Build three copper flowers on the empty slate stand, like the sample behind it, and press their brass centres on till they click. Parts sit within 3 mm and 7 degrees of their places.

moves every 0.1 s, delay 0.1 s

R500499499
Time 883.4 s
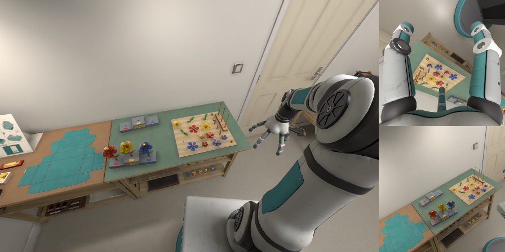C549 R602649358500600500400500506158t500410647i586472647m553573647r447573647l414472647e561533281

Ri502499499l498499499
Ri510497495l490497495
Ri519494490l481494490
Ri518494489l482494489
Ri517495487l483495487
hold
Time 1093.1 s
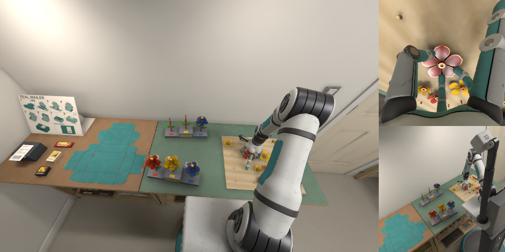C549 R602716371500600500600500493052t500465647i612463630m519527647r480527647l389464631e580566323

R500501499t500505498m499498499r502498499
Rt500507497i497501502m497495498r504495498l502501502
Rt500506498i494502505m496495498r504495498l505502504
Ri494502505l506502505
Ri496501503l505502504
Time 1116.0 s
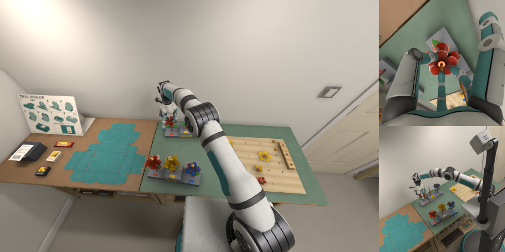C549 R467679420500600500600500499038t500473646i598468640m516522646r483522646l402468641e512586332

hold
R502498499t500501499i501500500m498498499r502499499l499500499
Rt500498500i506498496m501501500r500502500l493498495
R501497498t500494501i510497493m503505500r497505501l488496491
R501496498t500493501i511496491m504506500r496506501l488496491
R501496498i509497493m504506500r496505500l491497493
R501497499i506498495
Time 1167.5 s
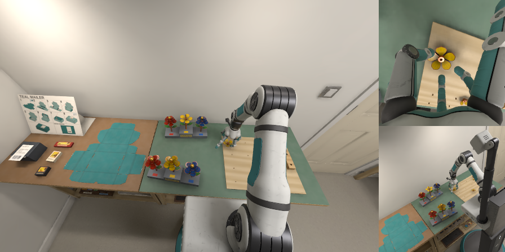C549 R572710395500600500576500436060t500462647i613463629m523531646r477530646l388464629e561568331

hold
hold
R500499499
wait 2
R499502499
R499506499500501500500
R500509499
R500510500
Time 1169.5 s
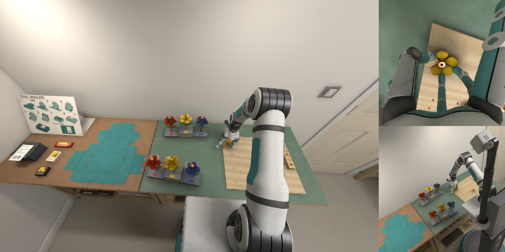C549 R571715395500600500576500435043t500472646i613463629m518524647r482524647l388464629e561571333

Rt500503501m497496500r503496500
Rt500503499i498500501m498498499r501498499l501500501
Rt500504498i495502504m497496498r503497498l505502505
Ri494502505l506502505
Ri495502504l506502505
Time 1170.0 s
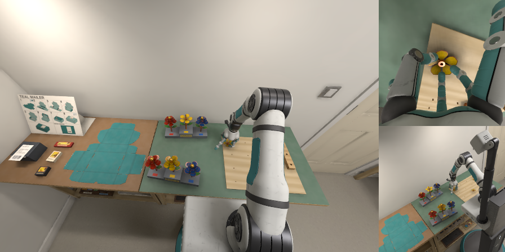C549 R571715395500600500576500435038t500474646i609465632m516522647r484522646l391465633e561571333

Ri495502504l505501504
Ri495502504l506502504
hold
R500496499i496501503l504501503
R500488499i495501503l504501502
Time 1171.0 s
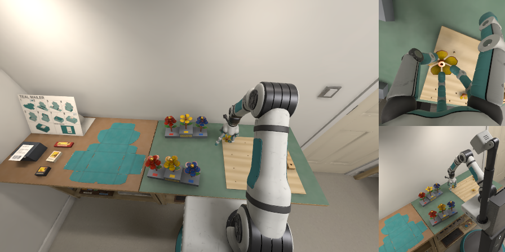C549 R564697397501600500580500440038t500474646i598468640m516522647r484522646l403468640e556561326

R465460510500491501500
R466460510500491501500
R466460510500491500500
R465461511499490500500
R463464512499490501500
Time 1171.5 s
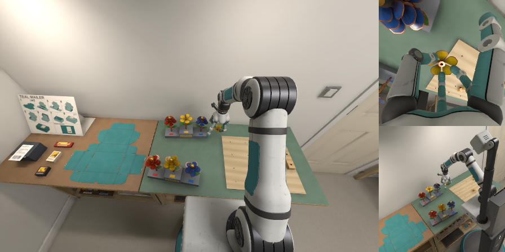C549 R545676403501600500589499455038t500474646i598468640m516522647r484522646l403468640e548554320

R460469512500489501500
R458472513500489500500
R456474513500488500500
R455476514500488501500
R455476514500488501500
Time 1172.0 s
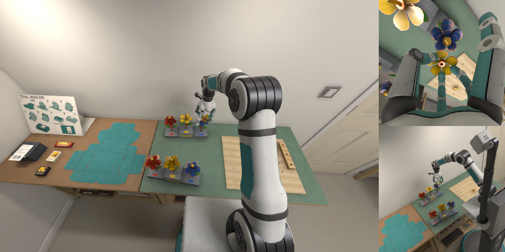C549 R521661411500600500597500475038t500474646i598468640m516522647r484522646l403468640e538555320

R456476514500488500500
R458479513500489500500
R461486511500490501500
R468498509501491501500
R475513507501493500500
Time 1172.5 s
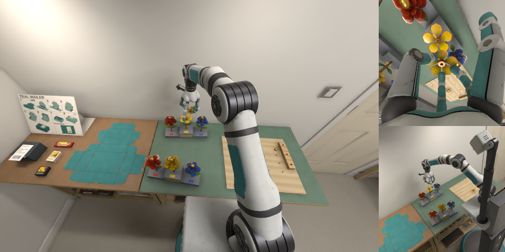C549 R499653418500600500600500495038t500474646i598468640m516522647r484522646l403468640e529562324

R485520505500496500500
R493517502
R500510499
hold
hold
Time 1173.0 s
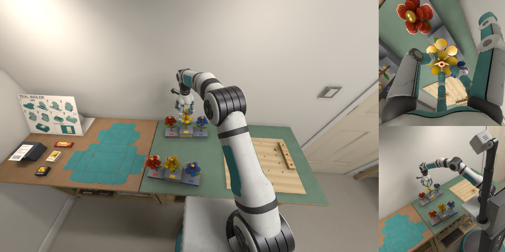C550 R495661419501600500600499499038t500474646i598468640m516522647r484522646l403468640e526567327

hold
hold
R501500499
R501502500
R501504499500499500500
R502505499
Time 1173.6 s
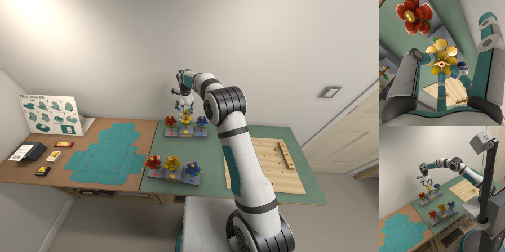C549 R495662420501600500600499499038t500474646i598468640m516522647r484522646l403468640e526567328

R502505499
R501504499
R501504498
R501504498
R501504499
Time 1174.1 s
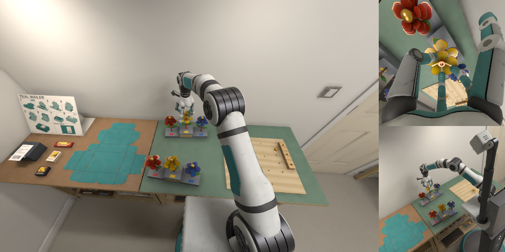C549 R495666419501600500600499499038t500474646i598468640m516522647r484522646l403468640e526568328

R501504499
R501505499
R501505498
R501504498
R501504499
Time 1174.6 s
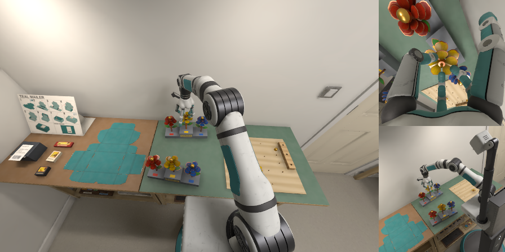C550 R495669420501600500600499499038t500474646i598468640m516522647r484522646l403468640e526570329

R501505499
R501505499
R501503499
R501501498
hold
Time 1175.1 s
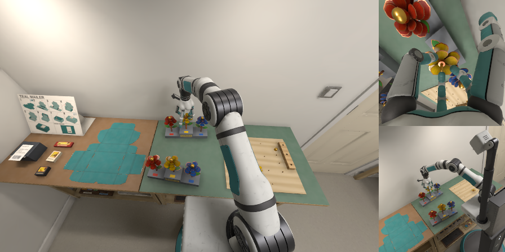C550 R495671419501600500600499499038t500474646i598468640m516522647r484522646l403468640e526571330

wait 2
R501498499t500503499i501500500m498497499r502498499l499500500
Rt500499499i506498497m500500499r500500499l494498497
R501497499t500494500i510497493m503504500r497504500l488496492
R501496499t500492500i511497491m504506500r496506500l488496490
Rt500493501i505499496m505506501r496506501
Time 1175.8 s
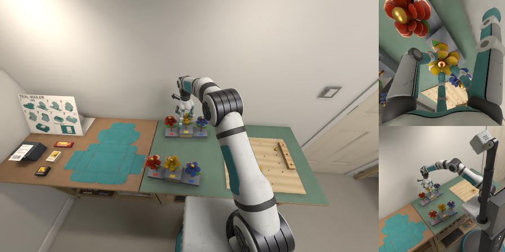C550 R495671420501600500600499499046t500468646i606466636m518525646r482525646l391465633e526570329

R501497499i505498496m504505501r497504501
R501497499t500499500r499502500l498499498
R501496499i504499496m500501500r500501500l498499498
Ri504499496m499499500r500499500
hold
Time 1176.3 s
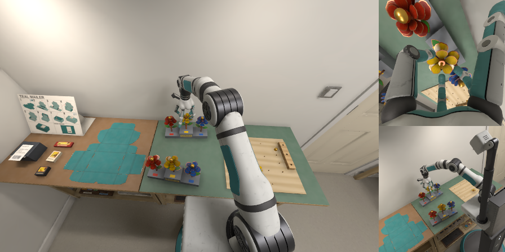C549 R495670420501600500600499499055t500465646i609465633m521529647r479529647l392465634e526570329

Ri502499498
hold
hold
Ri504499496
R502499498
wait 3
R502490498t500503501m498498500r502498500l495499495
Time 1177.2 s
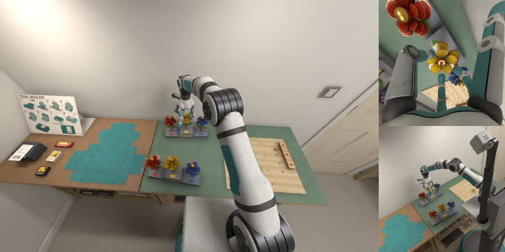C549 R495670419501600500600499499053t500465646i609465633m520528647r479528647l392465634e526570329

R503481497t500502499i503499497m498497499r502498499l495499496
R511474492501499501500t500504498i501500499m497495498r503496498l498500498
R521473486500497501500t500501500i504499496m499499500r501500500l496499496
R531483480500496500500t500503500i503499497m498498500r501498500l497499498
R538499475500495500500t500503500i501499499m499498500r501498500l499499499
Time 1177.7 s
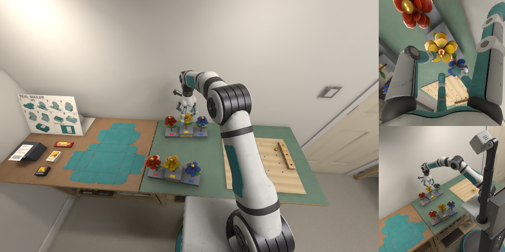C549 R501659416500600500600500502046t500469646i608465634m518525646r482525646l392465634e531559323

R543509472500494500500t500499501i504498496m501501501r500500501l496499496
R545513471500493500500t500498501i504499496l497499497
R546514470500493499500
R546514470499494499500i504499496m501501500
R546514470499494500500i506498494
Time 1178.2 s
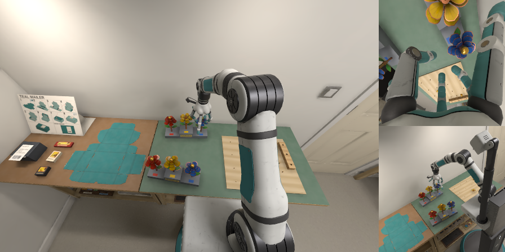C549 R524665401500600501599500514046t500469647i608465634m518525647r482525647l388464630e541549314

R546515470500494500500
R546516471500494500500i504498496
R545518471500494500500i504498496
R545519471500494499500
R545519471500494499500
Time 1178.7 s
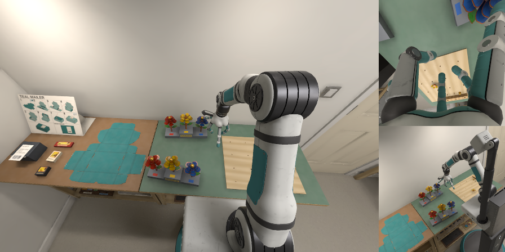C549 R549675386499600500597501525047t500469647i611464631m519526647r482525647l388464629e550544308

R545519471500494500500
R544520471500494500500
R544520471500494499500
R544520471500494499500i501500499
R545520471500494499500
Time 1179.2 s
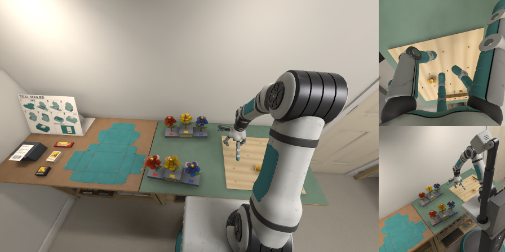C549 R575687369500600501593500537047t500469647i612463630m519526647r482525647l388464629e561544307

R545520471500494500500
R544519472500494500500
R544519472500494499500
R544520471500494499500
R542520472499494499500
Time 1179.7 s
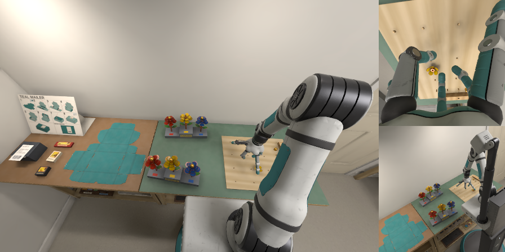C549 R599698354500600501588500548047t500469647i611464631m519526647r482525647l388464629e575548307

R536521475499495499500
R529521481500496499500
R517518489
R507514495500499500500
R501507498
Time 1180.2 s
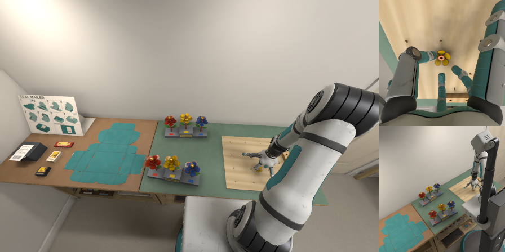C549 R611708346500600500585500553047t500469647i611464631m519526647r482525647l388464629e585555309

hold
hold
hold
hold
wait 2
R499500500
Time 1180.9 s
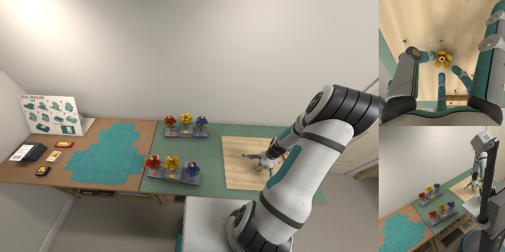C549 R611709346500600500585500553047t500469647i611464631m519526647r482525647l388464629e586555310

hold
hold
hold
R500501499
R499504499
R499507499
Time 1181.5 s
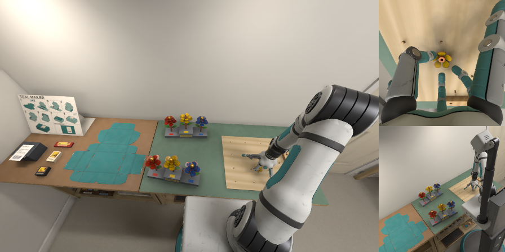C549 R611711346500600500585500553047t500469647i611464631m519526647r482525647l388464629e586556310

R499508499500499499500
R500506499
R500504499
hold
hold
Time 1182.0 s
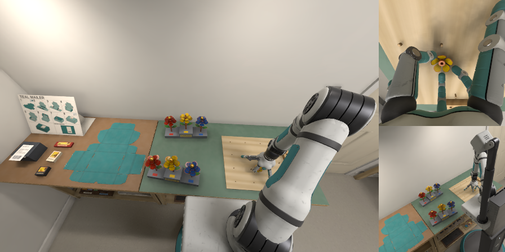C549 R611714346500600500584500554047t500469647i611464631m519526647r482525647l388464629e587558312

hold
Rt500503500m497497500r503497500
Rt500507500m495494500r503495500
Rt500510500m496495500r503495500
Rt500505500m496495500r503495500
Rt500504500m497495500r504495500
Rt500504498i501500499m497496498r503496498l501500501
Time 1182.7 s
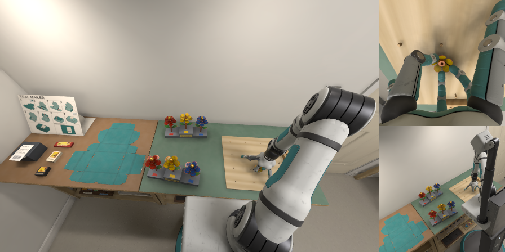C549 R611714346500600500584500554032t500477647i611464631m514520647r485520647l388464629e587558312

Rt500506497i498501502m496495497r504496497l506502505
Rt500505498i496501503m497496498r503497498
Ri496501503l506502505
Ri497501503l506502505
Ri495502504l506502505
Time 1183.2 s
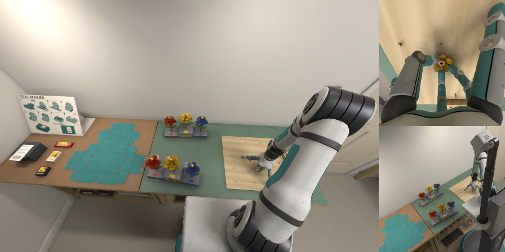C549 R611714346500600500584500554028t500479646i606465635m513518647r487518647l395466636e587558312

Ri495502504l506502504
hold
R499496499
R499488499l502501501
R496479502500501500500
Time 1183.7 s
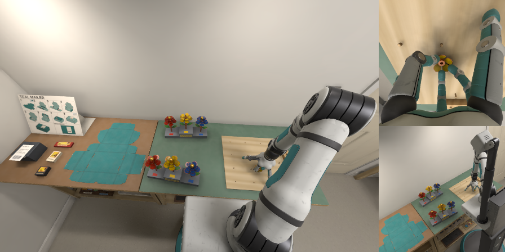C549 R611713346500600500584500554028t500479646i602467639m513518647r487518647l401468640e586556311

R488472506500502501500
R477470513500503501500
R466474521500505500500
R460478525500506500500
R458479526500506500500
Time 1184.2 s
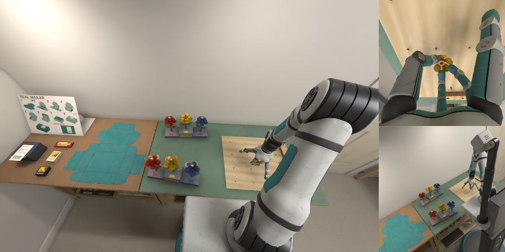C549 R599699353500600500587500549028t500479646i601467639m513518647r487518647l402469640e574548308

R458478525500506500500
R458479525501506501500
R458479526501506501500
R459479526500506501500
R459479526500506501500
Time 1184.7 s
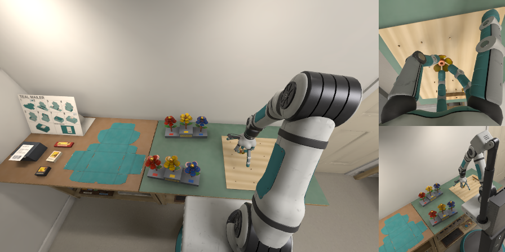C549 R577688368501600500592499538028t500479646i601467639m513518647r487518647l402469640e560544307

R459479526500506501500
R458479525500506500500
R458479525500506500500
R459478526501506501500
R459478526501506501500
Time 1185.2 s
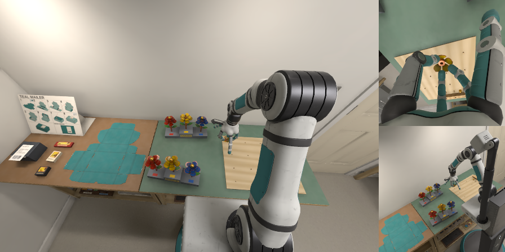C549 R554677382501600500596499527028t500479646i601467639m513518647r487518647l402469640e550544308

R459479526500506501500
R459479526500506501500
R460479526500506500500
R460479525500506500500
R459479525501506501500
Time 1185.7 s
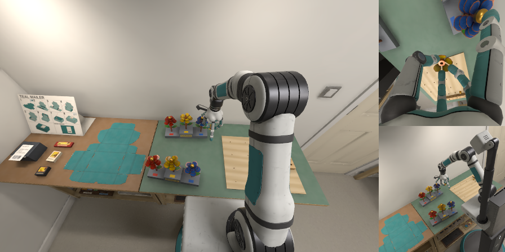C549 R531666397501600499599499516028t500479646i601467639m513518647r487518647l402469640e541548312

R459478525501506501500
R459478526500506500500
R459479526500506500500
R461482524501506501500
R465487522501506501500
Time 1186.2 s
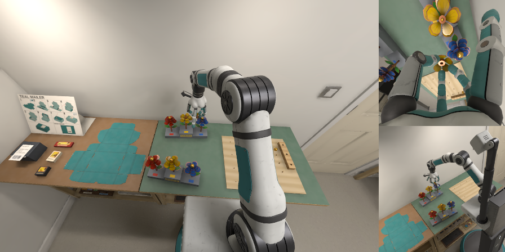C549 R508654411501600500600499505028t500479646i601467639m513518647r487518647l402469640e532556320

R471498518500505501500
R477513514500503500500
R485520509501502500500
R494517503
R500509499
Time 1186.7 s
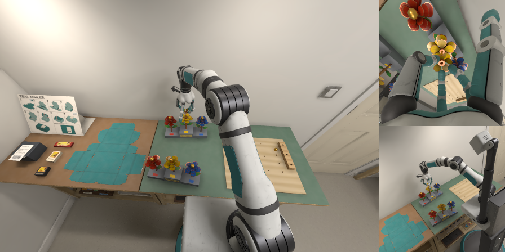C550 R495659419501600500600499498028t500479646i601467639m513518647r487518647l402469640e527566326

R502503499
hold
hold
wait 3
R502498498
hold
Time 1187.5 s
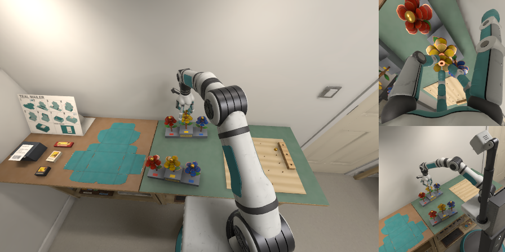C549 R495661419500600500600500498028t500479646i601467639m513518647r487518647l402469640e527566327

R502498498
hold
hold
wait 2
R501500499500499500500
R501501499
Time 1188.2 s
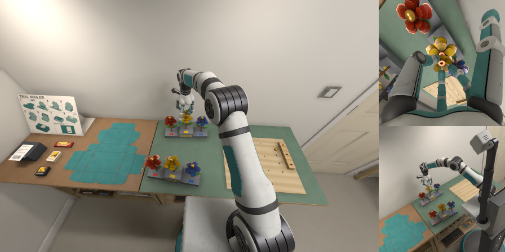C549 R495660419500600500600500498028t500479646i601467639m513518647r487518647l402469640e527566327

R501502499500499500500
R501503499
R501504499
R501505499
R501505498
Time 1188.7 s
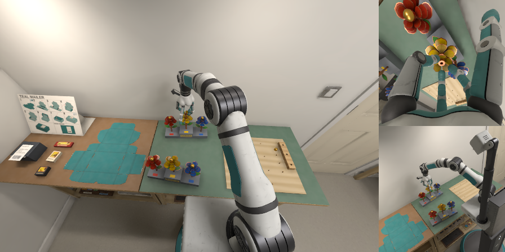C549 R495663419501600500600500499028t500479646i601467639m513518647r487518647l402469640e527567327

R501504498
R501504499
R501504499
R501505499
R501505498
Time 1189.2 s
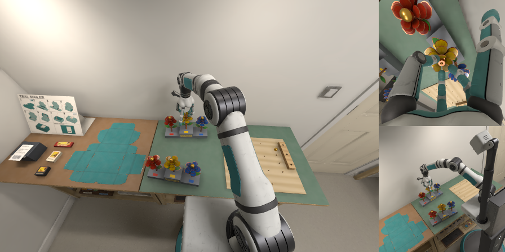C549 R495667419501600500600500499028t500479646i601467639m513518647r487518647l402469640e526568328

R501504498
R501501499
hold
R501499499
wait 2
R501498499t500502499i502499498m498498499r502498499l497499498
